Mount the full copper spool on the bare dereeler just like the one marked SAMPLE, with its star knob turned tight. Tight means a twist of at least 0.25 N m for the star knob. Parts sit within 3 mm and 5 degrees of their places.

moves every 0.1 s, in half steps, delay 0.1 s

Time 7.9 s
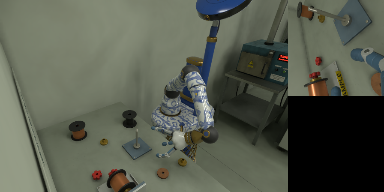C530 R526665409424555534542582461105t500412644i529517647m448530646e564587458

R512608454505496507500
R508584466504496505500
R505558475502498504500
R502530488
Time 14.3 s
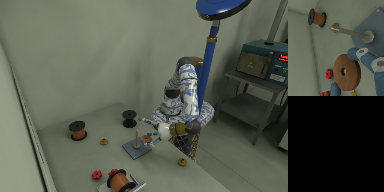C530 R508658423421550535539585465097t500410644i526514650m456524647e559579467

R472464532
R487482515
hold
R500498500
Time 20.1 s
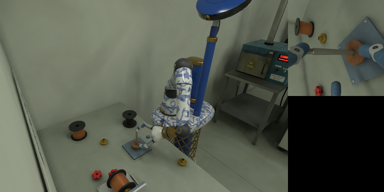C530 R503672435426554540539583460082t500447647i541523647m459524647e555581464

Rt500514499
R495504497t500513499
Rt500512499
R498502496
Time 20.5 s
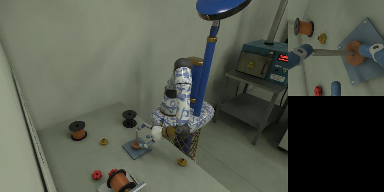C530 R503672435426554540540583461079t500453647i541523647m459524647e555581465

R499502497
R498502499
R500500500t500505499
R499500502t500502499
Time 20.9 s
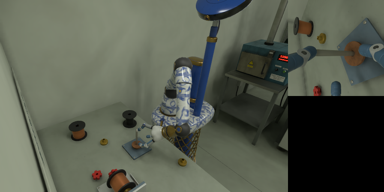C530 R503672435426555539541583461074t500460646i541523647m459524647e555580466

Rt500495500
Rt500492501
Rt500492501
Rt500497501i499500500m501500500
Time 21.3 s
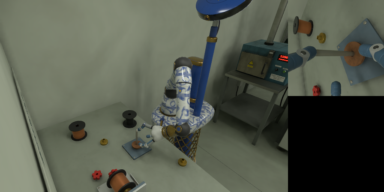C530 R504672435426555539542583462076t500457646i541523647m459524647e555580466

R510496503t500508500i494497500m505497500
R527488506t500512500i490494500m510494500
R535464506t500512500i489494500m510494500
R531434506t500511500i489494500m511494500
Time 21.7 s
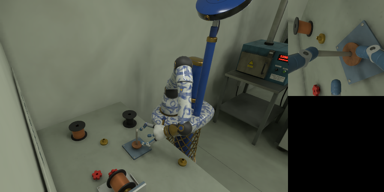C530 R507671436426555539542583462062t500463647i535520647m465520647e555579467

R496432511496502491500t500506500i494497500m506496500
R446452518486504476500t500504500i495497500m505497500
R403478520479504465500t500502499i498499499m502499499
R379502523474504460500t500506498i493496498m507496498
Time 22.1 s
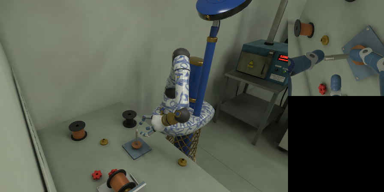C530 R502659439433566536550575456044t500471647i527515647m473515647e553571478

R370512522472506456500t500501500i498499500m502499500
R367512523470506455500t500503499i496498499m504498499
R363512525470506455500t500497501i501500501m499501501
R365518526470506455500
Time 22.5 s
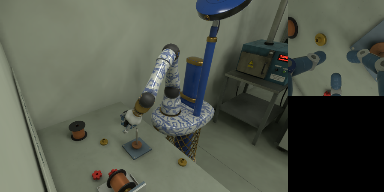C530 R476662443459588523567546442036t500474646i523513646m477513646e541568488

R370536525472506456500i501501501
R379556523474506460500m499500500
R397574519479504465500
R419584516483504474500
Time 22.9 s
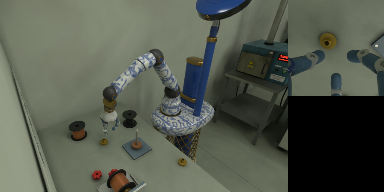C530 R451671448489599508573513433040t500472647i524514647m476514647e520575488

R449580512488502484500
R476566505493502492500
R495542501
R500518500
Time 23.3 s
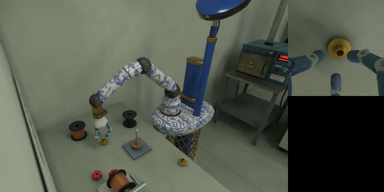C530 R442686449501600502573501431040t500472647i524514647m476514646e503587487

hold
hold
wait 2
R502500501
R504500500
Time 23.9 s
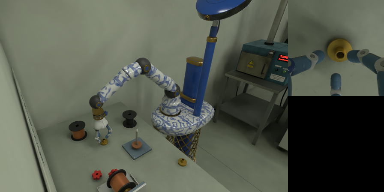C530 R442687449500600501573501431040t500472647i524514647m476514646e502588487

hold
hold
hold
R502512504t500503500i497498500m502499500
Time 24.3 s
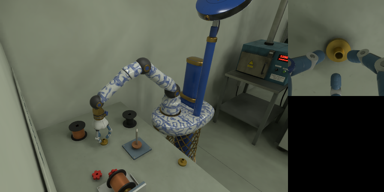C530 R443687449500600501573501431040t500472647i524514647m476514646e503588487

R508524507t500505500i495497500m504498500
R509526505t500505500e501504494
R505522503t500505500i495497500m504498500e501504491
R502514501t500505500i495497500m504498500
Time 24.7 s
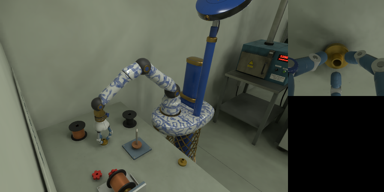C530 R444691450500600501573501431032t500476647i520512647m478512646e502588487

Rt500505500i495497500m504498500
Rt500505500i495497500m504498500
Rt500505500i495497500m504498500
Rt500505500i499499499m504498500
